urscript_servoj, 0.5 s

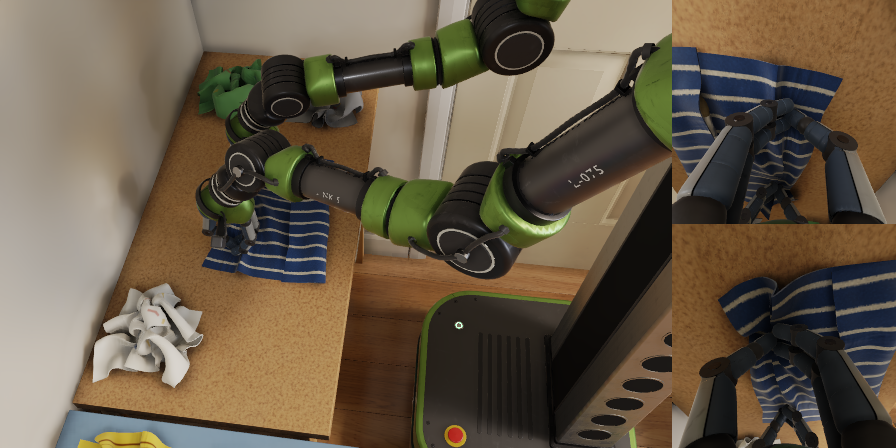R joints -12 10 73 -12 -45 -161, 574 -135 776, -3 0 -100, -100 3 3, 0, tips 0 -17 143, 12 -3 143, -12 -6 144. L joints -25 18 61 -22 -45 -144, 586 17 777, -1 1 -100, 100 0 -1, 0, tips 0 10 145, 12 2 146, -12 2 146. Torso joints 704. Base. Camera 310 586 1697, 10 -56 -82, -99 -14 -3
servoj([-0.2022, 0.1716, 1.2707, -0.2021, -0.7915, -2.8137]) # right
rq_move(255) # right
set_thumb([0.000, -0.017, 0.143]) # right
set_index([0.012, -0.003, 0.143]) # right
set_middle([-0.012, -0.006, 0.144]) # right
servoj([-0.4391, 0.3166, 1.0693, -0.3924, -0.7896, -2.5174]) # left
rq_move(255) # left
set_thumb([0.000, 0.010, 0.145]) # left
set_index([0.012, 0.002, 0.146]) # left
set_middle([-0.012, 0.002, 0.146]) # left
set_torso([0.704])
set_base([0.000, 0.000, 0.0000])

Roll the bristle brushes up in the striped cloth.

servoj([-0.2018, 0.1749, 1.2600, -0.2040, -0.7858, -2.8117]) # right
set_thumb([0.000, 0.003, 0.134]) # right
set_index([0.012, -0.017, 0.136]) # right
set_middle([-0.012, -0.019, 0.136]) # right
servoj([-0.4385, 0.3198, 1.0565, -0.3927, -0.7834, -2.5154]) # left
set_thumb([0.000, -0.014, 0.131]) # left
set_index([0.012, 0.020, 0.135]) # left
set_middle([-0.012, 0.020, 0.135]) # left
